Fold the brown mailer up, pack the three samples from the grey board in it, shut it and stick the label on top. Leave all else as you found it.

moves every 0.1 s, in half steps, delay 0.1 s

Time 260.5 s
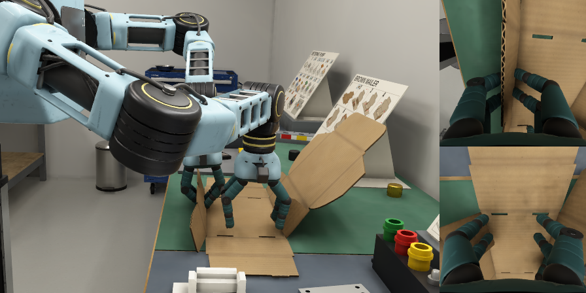C513 R519580461500600506400500496075t519454631i519545631m481545631r481456631e480525390 L494584492508600501599492510000t519508627i519495627m481493628r481505627e479497560

R490486475
R473462436502500500500r500498500
R475450404
R483448386t500495500i500505500m500506500r500492500
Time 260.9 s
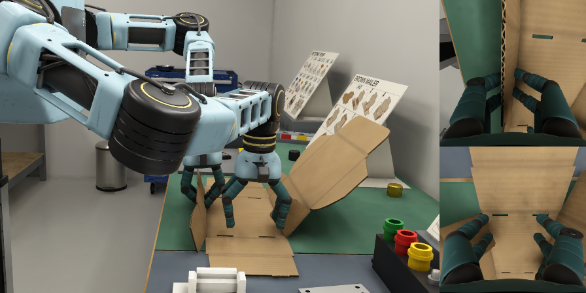C513 R517577455500600506400501496075t519454631i519545631m481545631r481456631e478524386 L494584492508600501599492510000t519508627i519495627m481493628r481505627e479497560

R477450384t500493500i500507500m500507500r500491500
R460452391498500502500t500495500i500505500m500505500r500494500
R439458405494500502500t500492500i500509500m500509500r500491500
R426468424
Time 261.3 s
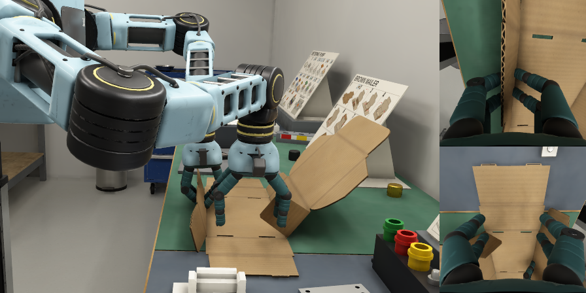C513 R514570440500600506400501496087t519448631i519551631m481551631r481448631e472520375 L494584492508600501599492510000t519508627i519495627m481493628r481505627e479497560

R423492460r500495500
R426516494
R448540522
R475552534
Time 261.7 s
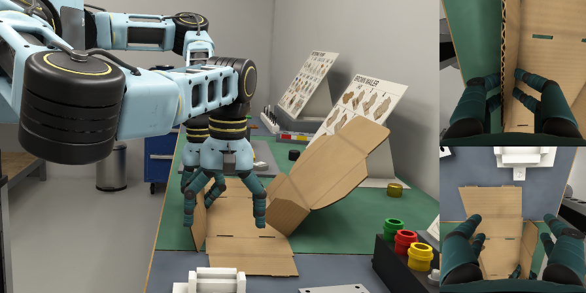C513 R502570434500600504400501496099t519442631i519557631m481558631r481442631e463516366 L494584492508600501599492510000t519508627i519495627m481493628r481505627e479497560

R507550535
R532536527
R555514516502500500500
R569496509
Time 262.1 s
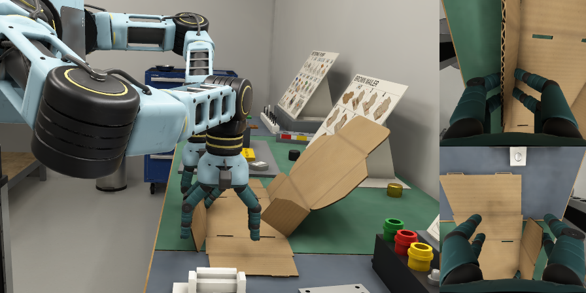C513 R504577439499600504400499496099t519442631i519558631m481559631r481442631e466521370 L494584492508600501599492510000t519508627i519495627m481493628r481505627e479497560

R579490516504500498500m500499500
R576492528504500496500
R560496549505500492500
R541498567505500488500m500497500
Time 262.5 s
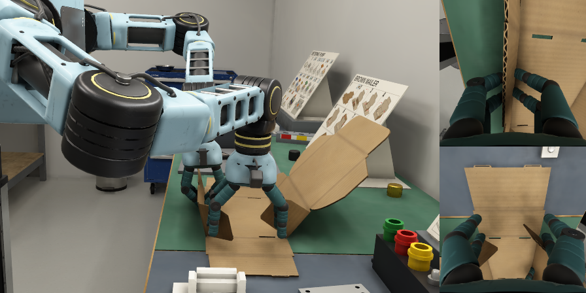C513 R516576443500600506400500496099t519442631i519558631m481560631r481442631e472522377 L494584492507600501599492510000t519508627i519495627m481493628r481505627e479497560

R518506582503500492500
R501516586500500500500t500494500i500506500m500503501r500494500
R481526583498502506500t500493500i500507500m500506501r500493500
R468530576497504510500m500506500r500493499
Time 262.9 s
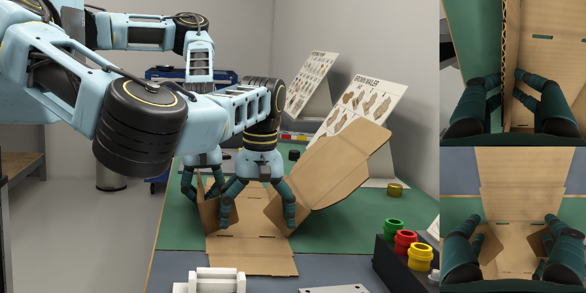C513 R518578455501600506400502496109t519437631i519562631m481561631r481438631e478525386 L494584492508600501599492510000t519508627i519495627m481493628r481505627e479497560

R470522554m500505500r500495499
R484510525t500505500i500494500m500497500r500503500
R510490479500498496500i500494500r500505500 L498504498500500500500
R529474440503496492500t500505500i500495500r500505500 L500498500t500485491i500523484m500525483r500476484
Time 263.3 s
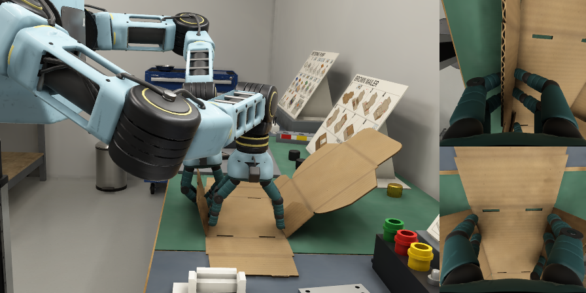C513 R515580461499600506400499497104t519440631i519560631m481561632r481438631e479527391 L494584492508600501599492510000t519508627i519495627m481493628r481505627e479497560

R531466406503496488500t500504500i500497500m500497499r500505500 Lt500495498i500509496m500509496r500491496
R521460391503498488500t500508500i500495500m500492499r500509500 L500498498t500501500i500499500m500499500r500501500
R505436412501500490500t500505500i500495500m500490499r500510500 Lt500503500i500497500m500497500r500503500
R492414443t500509500i500490500m500489500r500511500 L498500500t500505500i500496500m500496500r500505500
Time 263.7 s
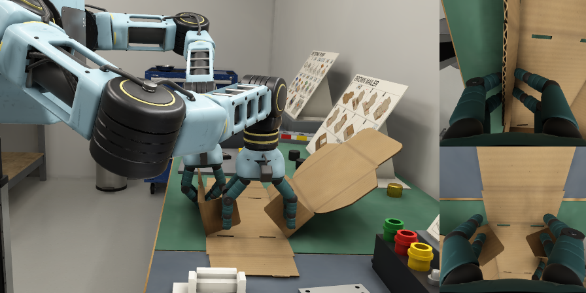C513 R520574446505600507400505496092t519447631i519555631m481553631r481447631e474522379 L494584492508600501599492510001t519510628i519492628m481490629r481507627e479497560

R475414482497500492500t500512500i500488500m500488500r500511500 Lt500517502i500483502m500484501r500518502
R459434507495500488500t500511500i500488500m500488500r500511500 L498496504t500511503i500487503m500489502r500514503
R444460524493500485500t500511500i500488500m500488500r500511500 L496470504t500517503i500480503m500482502r500520503
R435478533493502485500t500512500i500488500m500488500r500511500 L492440501t500506502i500490502m500492501r500509502
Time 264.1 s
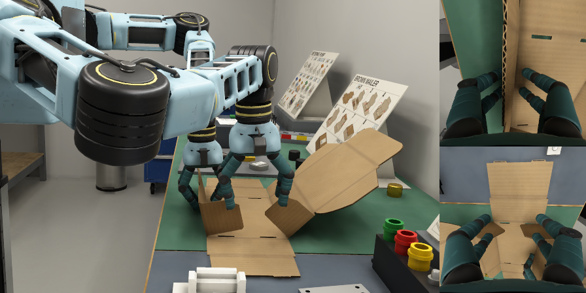C513 R516563444510599506401510496069t519458631i519543631m481541631r481458631e473519375 L494583492507600501599493510027t519523630i519480630m481479630r481520630e479497560

R431492537495502490500t500512500i500488500m500488500r500511500 L488408505t500515501i500483501m500483501r500517501
R429500541496500494500t500512500i500488500m500488500r500512500e511504515 L489394513t500505500i500494500m500494500r500506500e482442531
R431506541t500505500i500488500m500495500r500511500 L492410546498502502500t500511500i500488500m500488500r500512500e467450558
R432508543t500506500i500495500m500494500r500506500 L500436582498504506500t500504500i500495500m500495500r500505500
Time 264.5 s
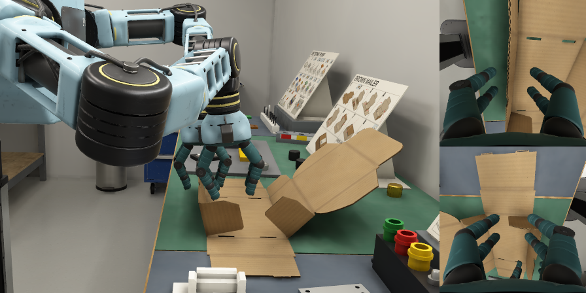C513 R504561451517599503401517496039t519473631i519528631m481527631r481472632e474519377 L493568494508600500599492510055t519536631i519465631m481465631r481535631e477488565

R434510545500500500500i500495500r500505500 L505464617495506508500t500508500i500491500m500491500r500509500
R436512547t500506498i500493498m500491498r500508498 L507482637495508510500
R442516552498500496500t500501500i500499500m500499500r500502500 L509490647495508510500t500506500i500494500m500494500r500506500
R448522552496500494500i500499500m500501500 L509494641497508510500
